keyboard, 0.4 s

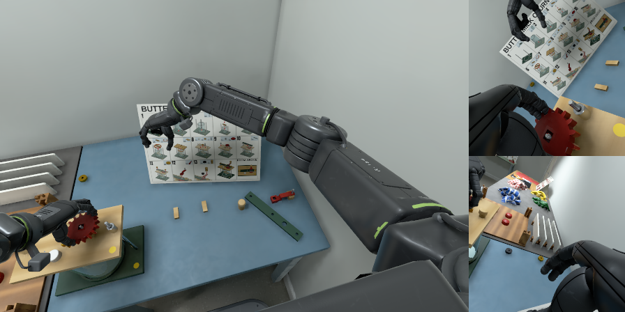R -215 476 412, -18 96 -20, -98 -16 12, 46, tips 13 10 104, 20 68 105, 5 69 105, -9 34 55, -18 33 50. L -349 502 184, -2 100 1, -21 0 -98, 55, tips 12 -7 105, 20 -74 106, 6 -75 105, -8 -35 48, -18 -35 43. Base. Camera 739, 0 79 62, 100 0 0

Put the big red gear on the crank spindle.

R> x1 L> f2 x15
